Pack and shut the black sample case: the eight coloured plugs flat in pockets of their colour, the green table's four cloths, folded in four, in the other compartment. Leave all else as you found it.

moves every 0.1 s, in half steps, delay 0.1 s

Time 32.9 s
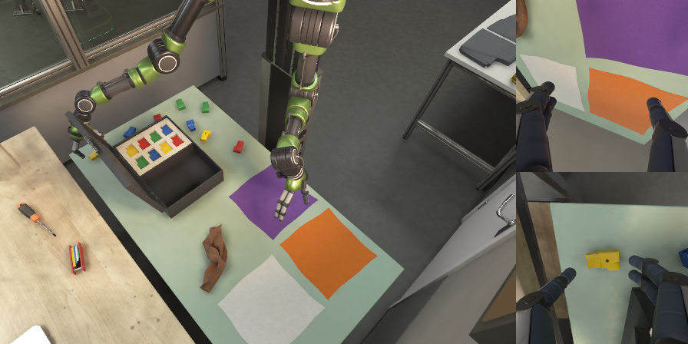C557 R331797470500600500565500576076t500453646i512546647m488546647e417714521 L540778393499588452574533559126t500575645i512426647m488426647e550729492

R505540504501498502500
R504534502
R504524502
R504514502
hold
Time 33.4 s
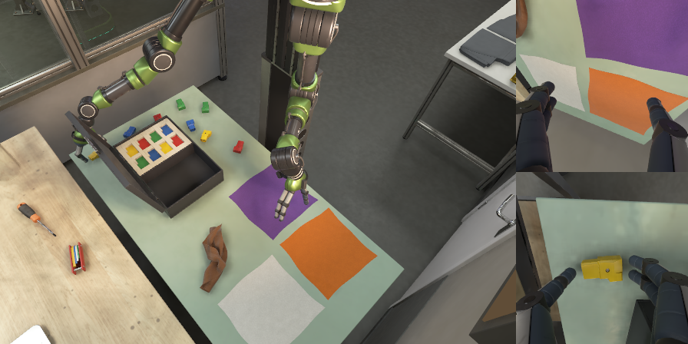C557 R332804471500600500565500576076t500453646i512546647m488546647e413711519 L540778393499588452574533559126t500575645i512426647m488426647e550729492

R503500501
hold
Rt500503500i500496500m500496500
Rt500504500
Rt500504500i500495500m500495500
Rt500504500i500495500m500495500
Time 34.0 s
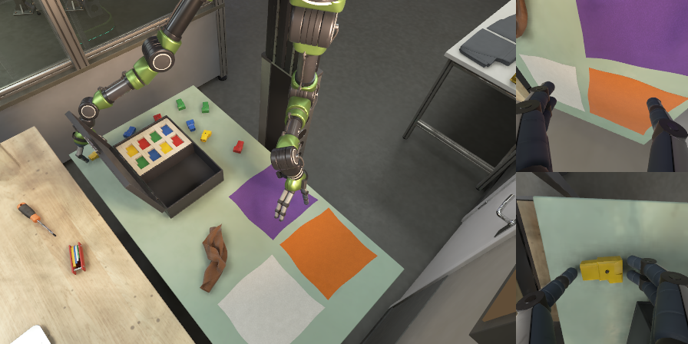C557 R332805471500600500565500576070t500456646i512543647m488543647e413710519 L540778393499588452574533559126t500575645i512426647m488426647e550729492

Rt500505500i500495500m500495500
Rt500505500i500495500m500495500
Rt500505500i500495500m500495500
Rt500505500i500495500m500495500
Rt500505500i500495500m500495500
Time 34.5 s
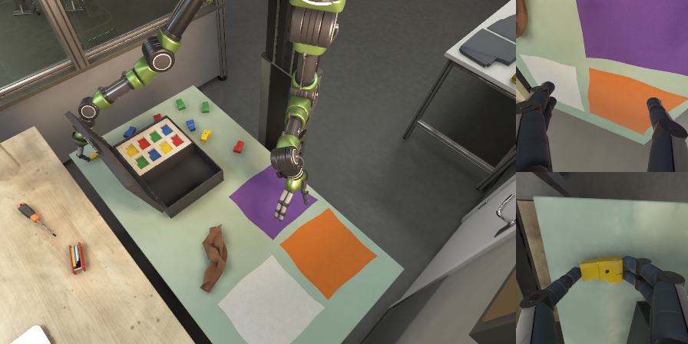C557 R332805471500600500565500576056t500463646i512536647m488536647e413710519 L540778393499588452574533559126t500575645i512426647m488426647e550729492

Rt500500499i500499500m500499500
Rt500504499i500497499m500497499
Rt500509498i500494499m500494499
Rt500513497i500491498m500491498
Rt500512498
Ri500491498m500490498
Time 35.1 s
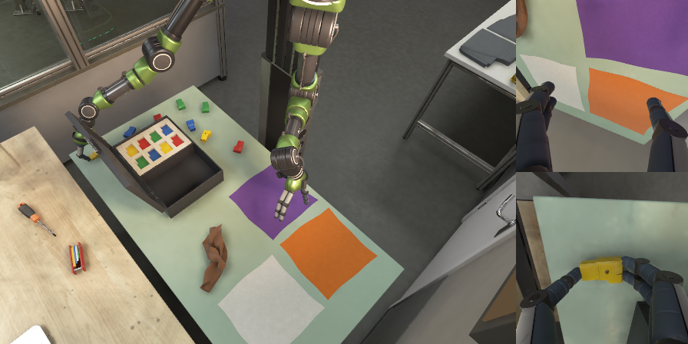C557 R332805471500600500565500576053t500465645i512534647m488535647e413710519 L540778393499588452574533559126t500575645i512426647m488426647e550729492

hold
hold
R501480502
R500462504
R502436515
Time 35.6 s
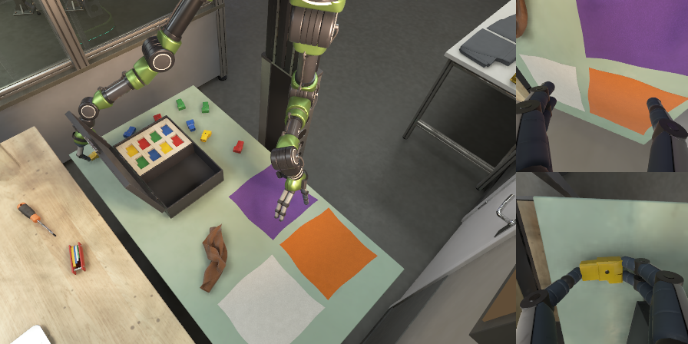C557 R332804471500600500564500576052t500465645i512534646m488534646e414712519 L540778393499588452574533559126t500575645i512426647m488426647e550729492

R508422528500496500500
R514420543500482500500
R520430556500466500500
R523444561499454498500
R524452563499450498500
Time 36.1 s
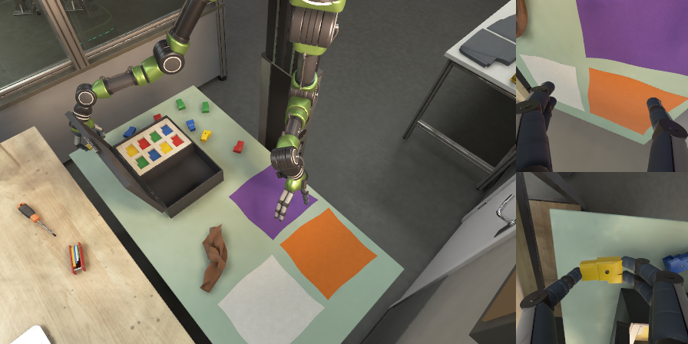C557 R333791476499600500558500581052t500465645i512534646m488534646e421718525 L540778393499588452574533559126t500575645i512426647m488426647e550729492

R525460560499450498500
R524466555500448500500
R523472547500448500500
R522476540502448499500
R520480533502450499500
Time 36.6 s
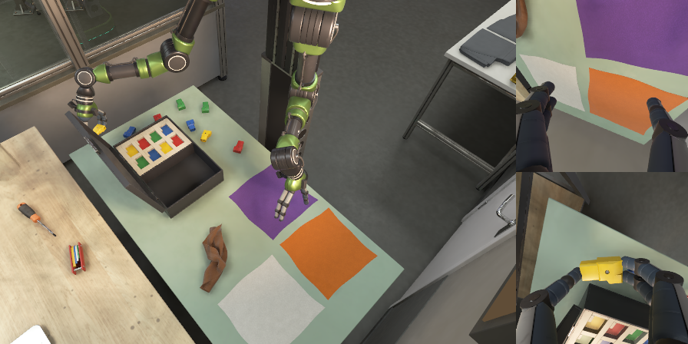C557 R338783488499600500526501596052t500465645i512534646m488534646e425722532 L540778393499588452574533559126t500575645i512426647m488426647e550729492

R519482528500450500500
R520484521499450503500
R523486519499450505500
R524488516496450509500
R524488513497450514500
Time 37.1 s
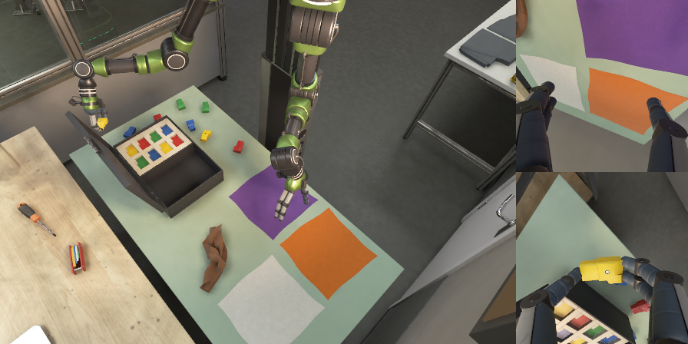C557 R341780493498600499491500600052t500465645i512534646m488534646e424722534 L540778393499588452574533559126t500575645i512426647m488426647e550729492

R525488511496452516500
R527488510497454518500
R527490510496454521500
R527490510497456523500
R528492508498456524500
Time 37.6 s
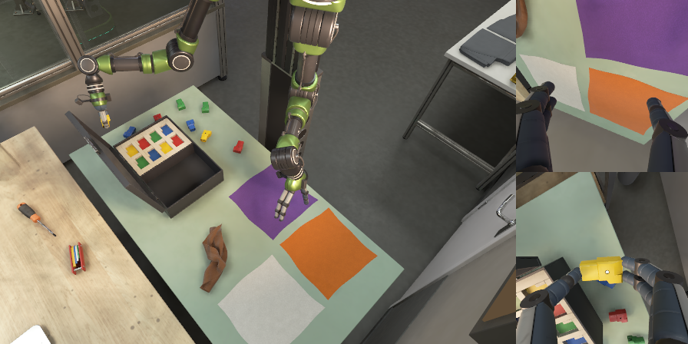C557 R346777495487599495458500591052t500465645i512534646m488534646e429724536 L540778393499588452574533559126t500575645i512426647m488426647e550729492

R527490507499456526500
R528492504500458528500
R528492504501458529500
R528492504501458529500
R528494504504458530500
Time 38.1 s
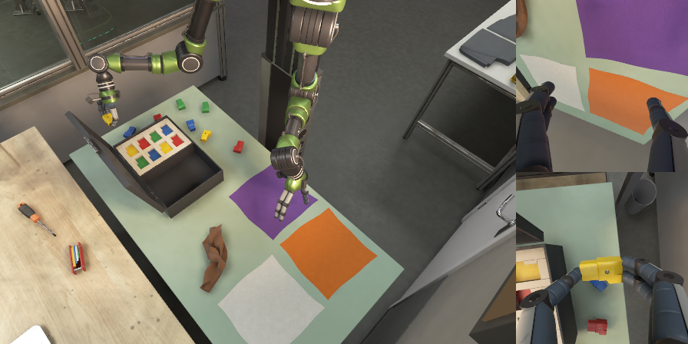C557 R351776497470595487432488572052t500465645i512534646m488534646e440729539 L540778393499588452574533559126t500575645i512426647m488426647e550729492

R527494502504460530500
R526494501506460529500
R526494501509460530500
R526494501509460530500
R525494499511460530500
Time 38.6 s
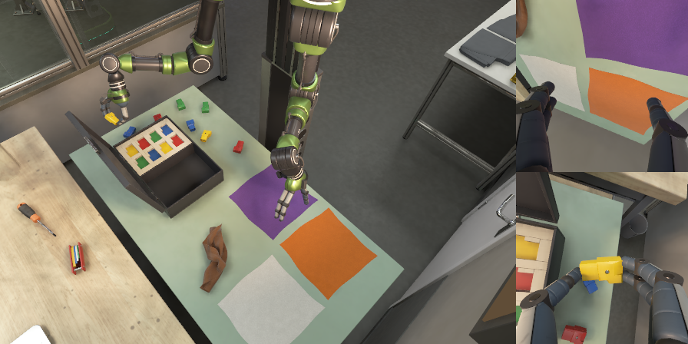C557 R356775497455587480419470549052t500465645i512534646m488534646e449731541 L540778393499588452574533559126t500575645i512426647m488426647e550729492

R525496499513460529500
R527496498515460528500
R524496497516462526500
R518496499511474519500
hold
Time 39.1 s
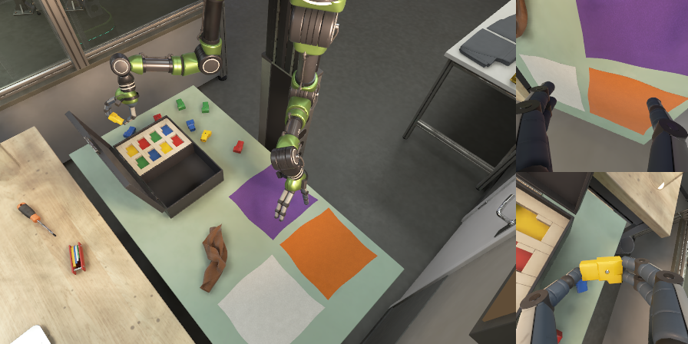C557 R360774496446580474416451525052t500465645i512534646m488534646e456733542 L540778393499588452574533559126t500575645i512426647m488426647e550729492

hold
R503498501500498500500
hold
hold
hold
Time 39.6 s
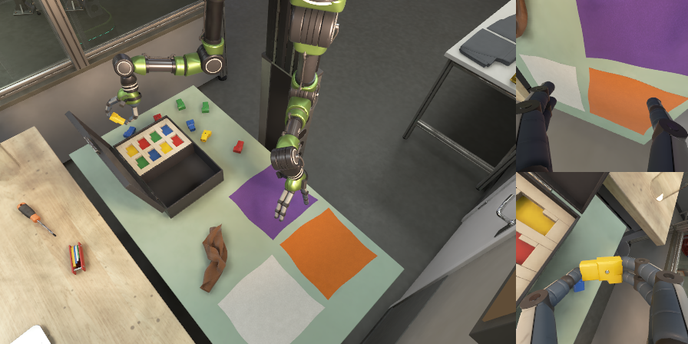C557 R361774496444578473417447518052t500465645i512534646m488534646e458733543 L540778393499588452574533559126t500575645i512426647m488426647e550729492

R507498500509488506500
R513498499515476514500
R519498496522464517500
R522498494524460516500
R521498492525458515500
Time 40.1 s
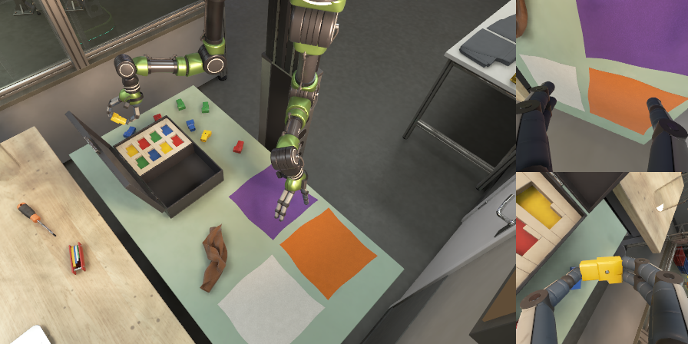C557 R363773495443577472420440499052t500465645i512534646m488534646e460733543 L540778393499588452574533559126t500575645i512426647m488426647e550729492

R518498491527460514500
R515498491527460514500
R515498491527460514500
R515498491527460514500
R516498488528460516500
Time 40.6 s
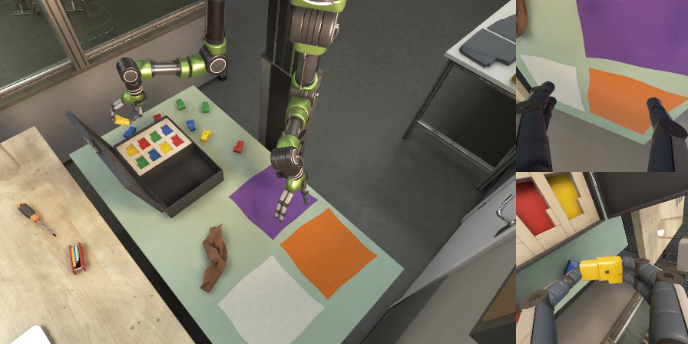C557 R366774493443577470430436469052t500465645i512534646m488534646e461733543 L540778393499588452574533559126t500575645i512426647m488426647e550729492

R515498486528458516500
R516498483525458515500
R516498483525458515500
R516500483525460515500
R516500481526460512500
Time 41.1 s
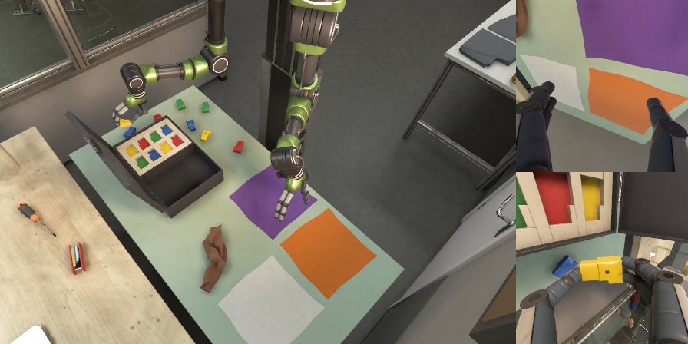C557 R369773490444577468450438439052t500465645i512534646m488534646e462733543 L540778393499588452574533559126t500575645i512426647m488426647e550729492

R515500479528458511500
R515498479528458508500
R513498478529458506500
R513498478530460503500
R512498477531460500500
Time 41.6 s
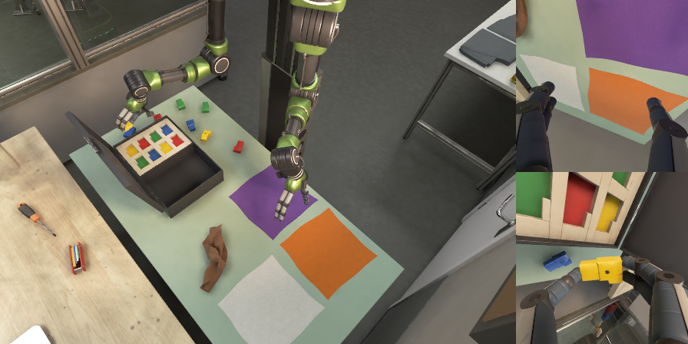C557 R371774485449580468475450417052t500465645i512534646m488534646e463733542 L540778393499588452574533559126t500575645i512426647m488426647e550729492

R512498477529460499500
R510498478528458497500
R510500478529458494500
R509498476528458492500
R509500476528458492500
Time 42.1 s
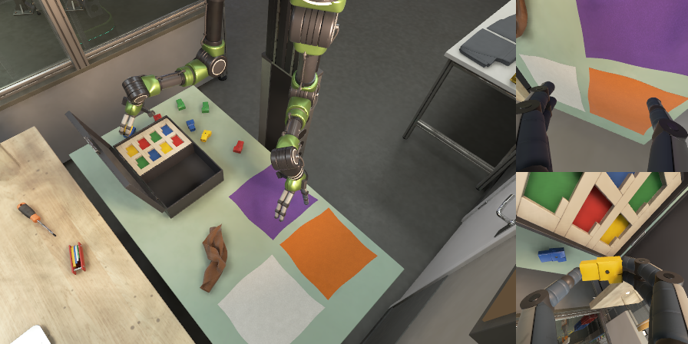C557 R374774480461588472504471404052t500465645i512534646m488534646e458732537 L540778393499588452574533559126t500575645i512426647m488426647e550729492

R509500476527458491500
R509500476527458491500
R506500475528460488500
R504500476527460486500
R504500479526462482500
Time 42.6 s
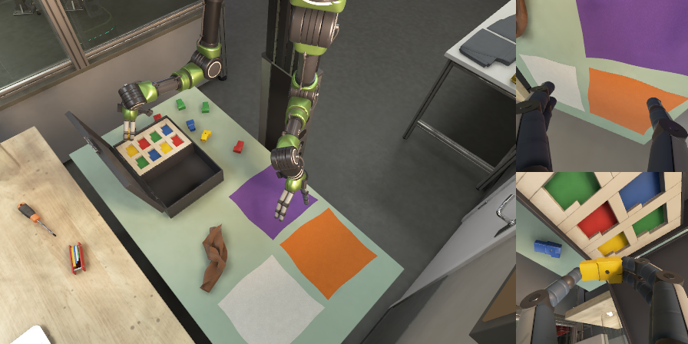C557 R375774476473594480528487405052t500465645i512534646m488534646e455731532 L540778393499588452574533559126t500575645i512426647m488426647e550729492

R502500480527464479500
R500498481528464476500
R500500481526464477500
R500502481524462478500
R499510479517460482500
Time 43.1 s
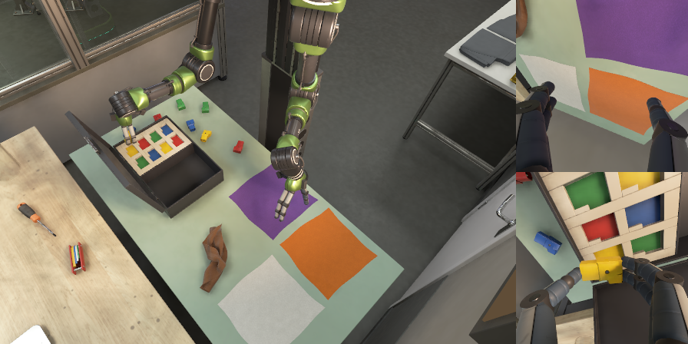C557 R375775472492599494551499414052t500465645i512534646m488534646e448728524 L540778393499588452574533559126t500575645i512426647m488426647e550729492

R499518475513462487500
R497530476506472491500
R495534477
R496528486
hold
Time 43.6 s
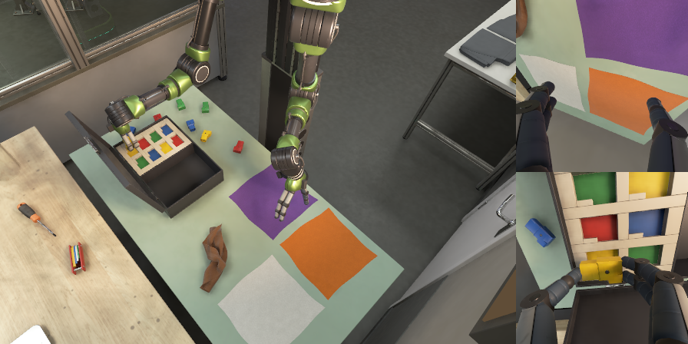C557 R375780467500600501567500426052t500465645i512534646m488534646e444726519 L540778393498588452574533559126t500575645i512426647m488426647e550729492

hold
hold
R501500502
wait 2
R502512503
R503526505498498501500
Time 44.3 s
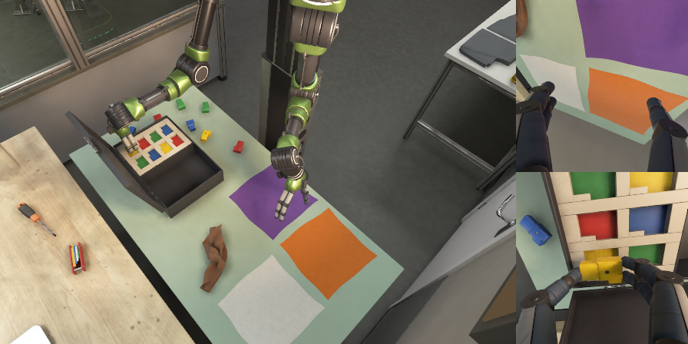C557 R375781466500600500567500426052t500465645i512534646m488534646e443726518 L540778393498588452574533559126t500575645i512426647m488426647e550729492

R503532505
R502528503
R501520502
R503516501
hold
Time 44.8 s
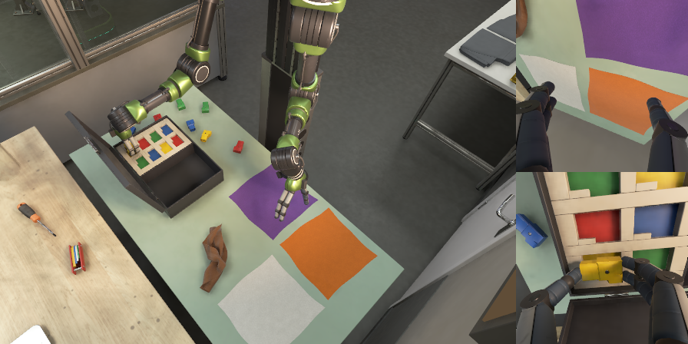C557 R375787467500600500568500427052t500465645i512534646m488534646e444726519 L540778393498588452574533559126t500575645i512426647m488426647e550729492

hold
R501500502
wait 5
R499498503
hold
hold
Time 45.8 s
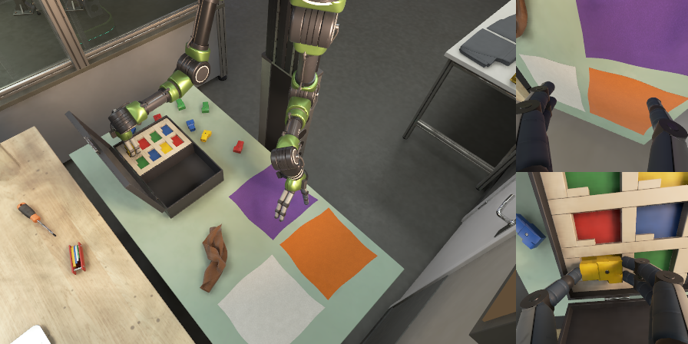C557 R375788467500600500568500427052t500465645i512534646m488534646e444726519 L540778393499588452574533559126t500575645i512426647m488426647e550729492

hold
Rt500508499i500493499m500493499
Rt500503500i500498500m500498500
Rt500499500i500501500m500501500
Rt500498500i500502500m500502500
Rt500497500i500503500m500503500
Rt500497500i500504500m500503500
Ri500503500m500503500
hold
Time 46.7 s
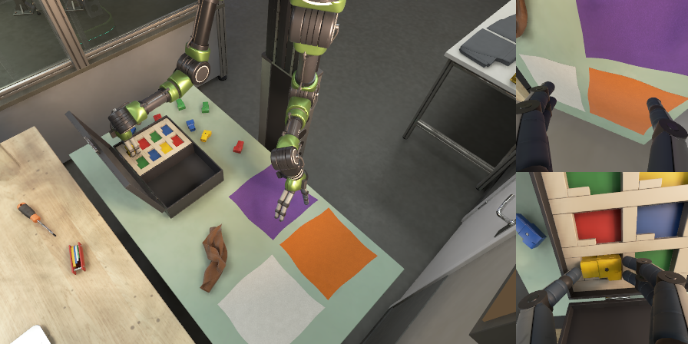C557 R375788467500600499568500427059t500461645i512537646m488537647e444726519 L540778393499588452574533559126t500575645i512426647m488426647e550729492

Rt500499500
R501494502
R501486502
R501474502
R503466501
R503458501
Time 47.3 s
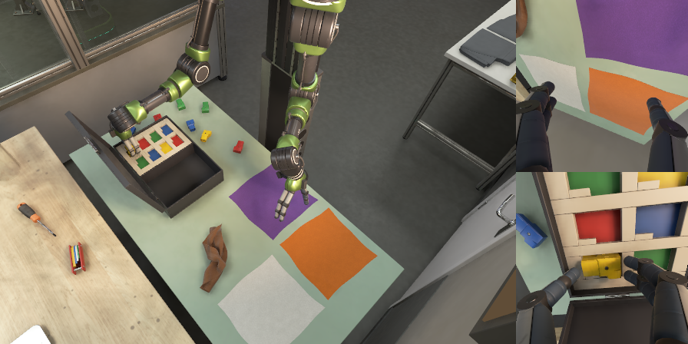C557 R375786467500600499568500427062t500460645i512539646m488539647e444726519 L540778393499588452574533559126t500575645i512426647m488426647e550729492

R503458501
R501468502
hold
R501492502
hold
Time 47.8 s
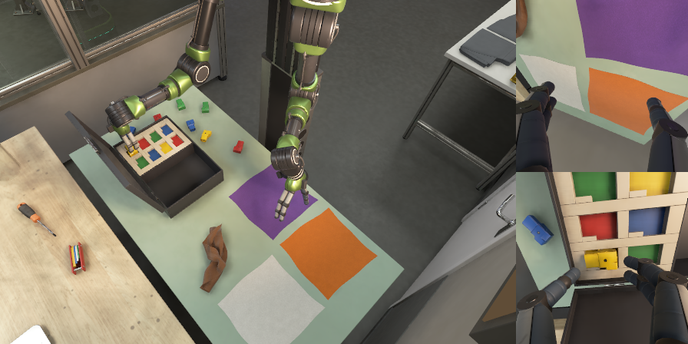C557 R375780467500600499568500427062t500460645i512539646m488539647e444726519 L540778393499588452574533559126t500575645i512426647m488426647e550729492

hold
hold
R501496509499508503500t500492500i500509500m500508500
R499492517498516504500t500486500i500514500m500514500
R498488527492526510500
R497486530486532515500
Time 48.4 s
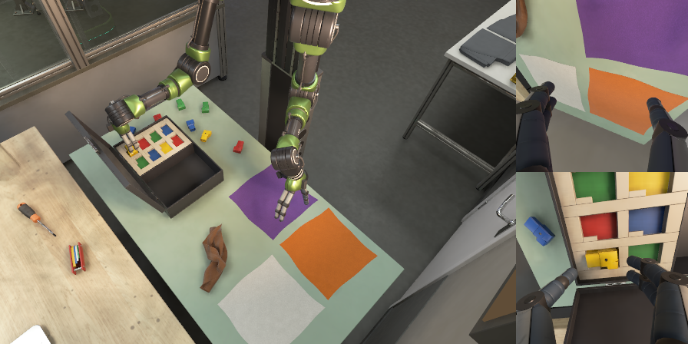C557 R375779468499600499564500423081t500450645i512548647m488548647e444726520 L540778393499588452574533559126t500575645i512426647m488426647e550729492

R501488532479536520500
R501490529477536523500
R501490529476536522500
R500490531475538520500
R500492531475540517500
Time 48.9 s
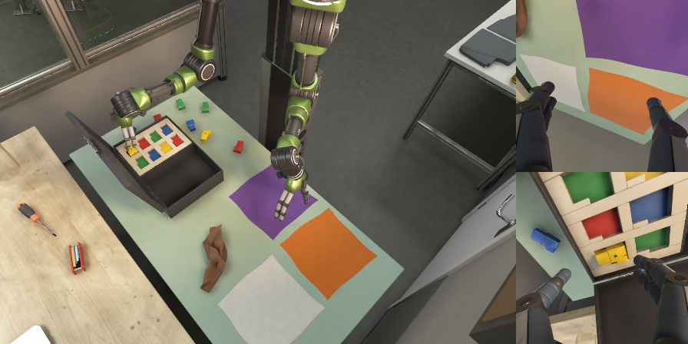C557 R374777473485598488546496411089t500446645i512552646m488553647e450729526 L540778393499588452574533559126t500575645i512426647m488426647e550729492

R500494531476540514500
R501494529477540512500
R501494529476540510500
R501494529474542511500
R501496529473542509500
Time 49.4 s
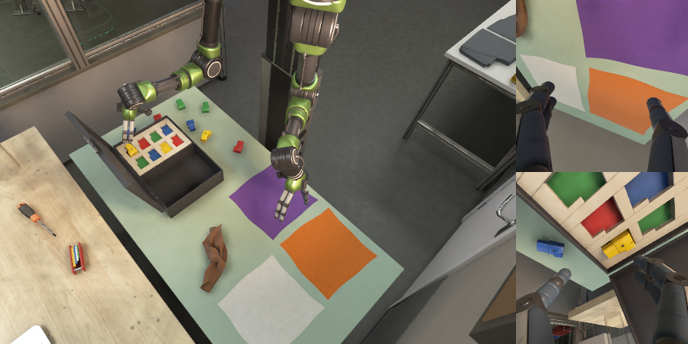C557 R373775478470593478521484404089t500446645i512552646m488553647e455732533 L540778393499588452574533559126t500575645i512426647m488426647e550729492

R502496527473540509500
R503498528472540508500
R500498528471540506500
R501500529471540506500
R501500529472540503500
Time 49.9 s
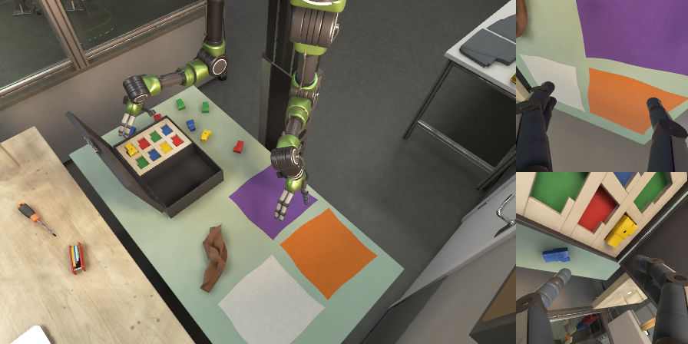C557 R373775484456585471492464407089t500446645i512552646m488553647e461733541 L540778393499588452574533559126t500575645i512426647m488426647e550729492

R501500529471540501500
R500500531471540499500
R501500532471540499500
R499500533474540495500
R499502533473540493500
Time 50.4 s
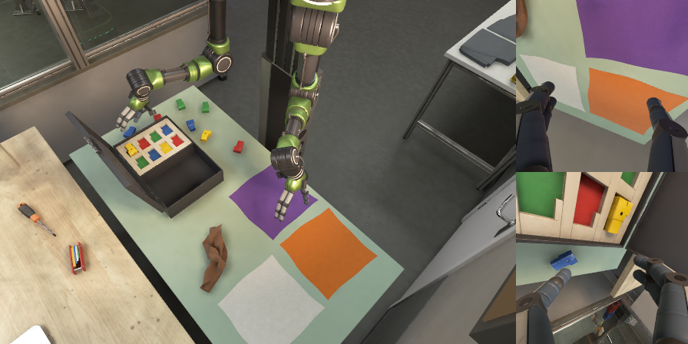C557 R373775489447579468470448420089t500446645i512552646m488553647e465733544 L540778393499588452574533559126t500575645i512426647m488426647e550729492

R497502534475540489500
R498502536475540489500
R500502535476542487500
R500502535477540488500
R501500525483528491500
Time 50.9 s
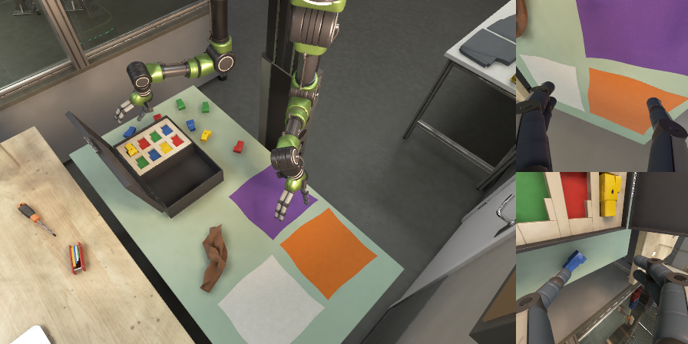C557 R372775496443577470446438443089t500446645i512552646m488553647e468733546 L540778393499588452574533559126t500575645i512426647m488426647e550729492

hold
hold
hold
hold
R500500512492514495500
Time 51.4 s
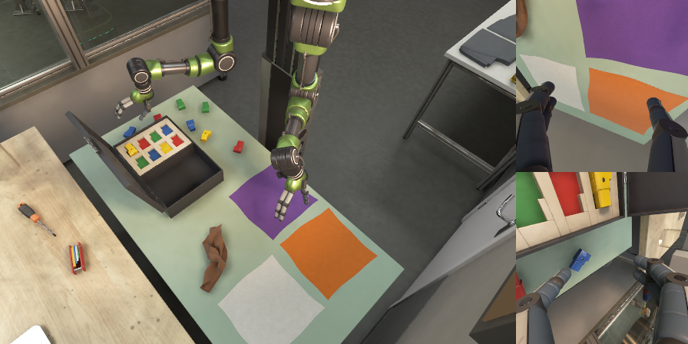C557 R372775499443577471438436455089t500446645i512552646m488553647e469733547 L540778393499588452574533559126t500575645i512426647m488426647e550729492

R500502523484526493500
R499502533478538490500
R500502535477540488500
R501502537475542489500
R503504536475540489500
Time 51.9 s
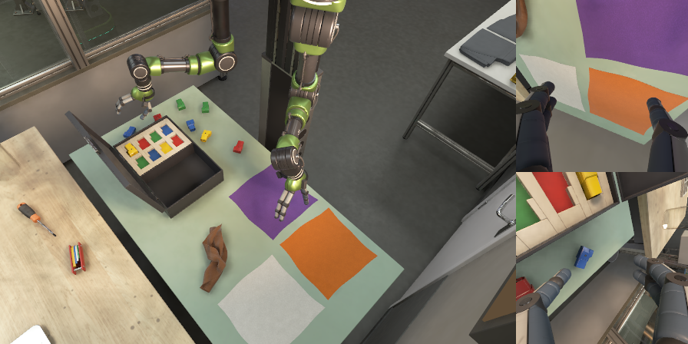C557 R372776504441577474427436476089t500446645i512552646m488553647e470733547 L540778393499588452574533559126t500575645i512426647m488426647e550729492

R505504535475540489500
R505504532475540489500
R505504532474542488500
R508506533476542487500
R510506532476542484500
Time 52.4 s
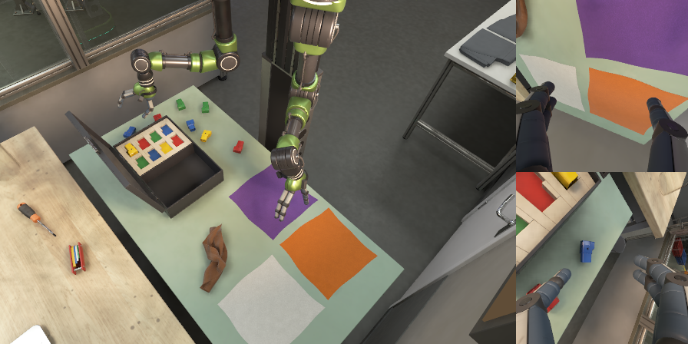C557 R372777511440577478420442513089t500446645i512552646m488553647e474733548 L540778393499588452574533559126t500575645i512426647m488426647e550729492

R510504529478540483500
R512504528480540482500
R514504527480540479500
R516506526483540475500
R517508525483538475500
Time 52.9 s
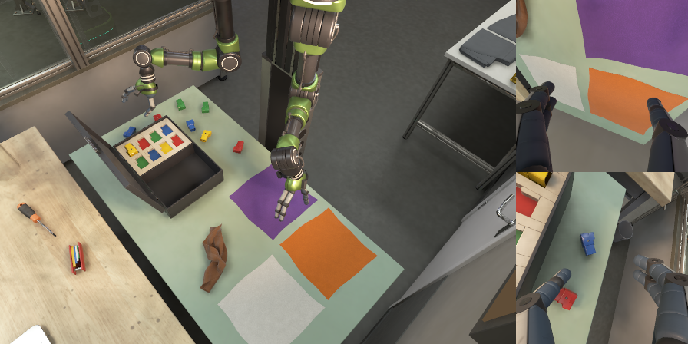C557 R375778516445581482421455541089t500446645i512552646m488553647e476733548 L540778393499588452574533559126t500575645i512426647m488426647e550729492

R520510525484538474500
R522512524487540475500
R523514523490538471500
R523514523493536469500
R520514521497532464500
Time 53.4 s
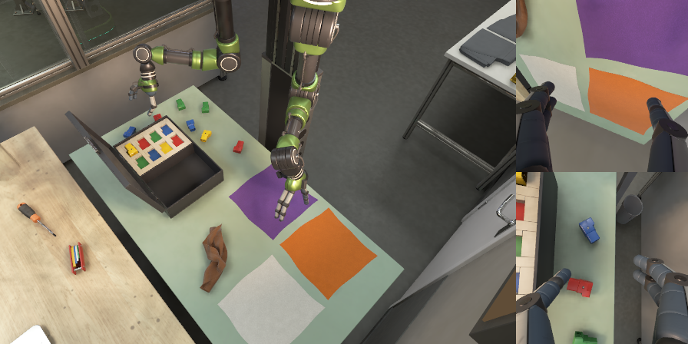C557 R379781522458590488430476567089t500446645i512552646m488553647e476733547 L540778393498588452574533559126t500575645i512426647m488426647e550729492

R518514517501530462500
R515514514503528458500
R515516514505526457500
R514518512507524458500
R517522513508524460500
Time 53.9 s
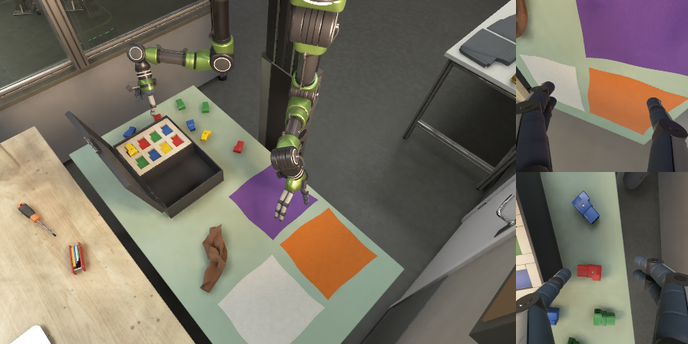C557 R383785525484599495440494580089t500446645i512552646m488553647e468733546 L540778393499588452574533559126t500575645i512426647m488426647e550729492

R522534510508526467500
R530546507504524476500
R533552504502518485500
R529548499
R520532498
